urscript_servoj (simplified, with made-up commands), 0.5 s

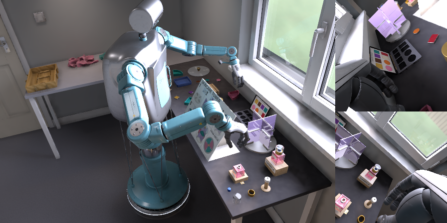R joints 47 62 -27 95 75 -73 -7, 519 -391 1062, 0 0 -100, 91 42 0, 21, tips 15 29 125, 21 65 126, 4 65 125. L joints 41 46 -29 59 85 -67 -66, 521 409 872, 0 2 -100, -61 79 2, 25, tips 15 -27 124, 21 -67 126, 5 -68 125. Torso joints 370. Base. Camera 494 -1240 1844, -23 78 -58, 97 22 -8
right: servoj([0.8188, 1.0894, -0.4716, 1.6575, 1.3106, -1.2675, -0.1293])
right: rq_move(199)
right: set_thumb([0.015, 0.029, 0.125])
right: set_index([0.021, 0.065, 0.126])
right: set_middle([0.004, 0.065, 0.125])
left: servoj([0.7131, 0.8113, -0.5007, 1.0301, 1.4887, -1.1752, -1.1505])
left: rq_move(188)
left: set_thumb([0.015, -0.027, 0.124])
left: set_index([0.021, -0.067, 0.126])
left: set_middle([0.005, -0.068, 0.125])
set_torso([0.370])
set_base([0.000, 0.000, 0.0000])

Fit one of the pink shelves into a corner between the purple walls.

right: rq_move(198)
right: set_thumb([0.016, 0.029, 0.125])
left: servoj([0.4516, 0.8852, -0.4504, 1.2911, 1.3475, -0.8592, -0.8199])
left: rq_move(144)
left: set_thumb([0.015, -0.019, 0.124])
left: set_index([0.021, -0.074, 0.126])
left: set_middle([0.002, -0.076, 0.125])
set_base([0.000, 0.000, 0.0008])
